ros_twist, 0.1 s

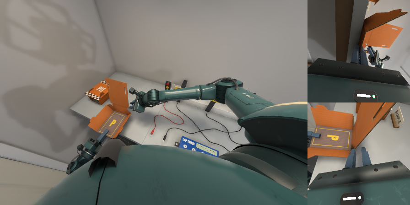R 532 -31 93, 52 52 -68, 84 -46 29, 18. L 454 151 3, 71 -70 -1, 0 -1 100, 1. Base. Camera 103 -26 588, 62 -22 -75, -33 -94 0

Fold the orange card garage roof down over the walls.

right_twist: {linear: {x: -0.075, y: -0.017, z: 0.048}, angular: {x: -0.11, y: -0.52, z: 0.40}}
right_gripper: {position: 0.058}
left_twist: {linear: {x: 0.000, y: 0.000, z: 0.000}, angular: {x: 0.00, y: 0.00, z: 0.00}}
left_gripper: {position: 0.000}
cmd_vel: {linear: {x: 0.000, y: 0.000}, angular: {z: 0.00}}
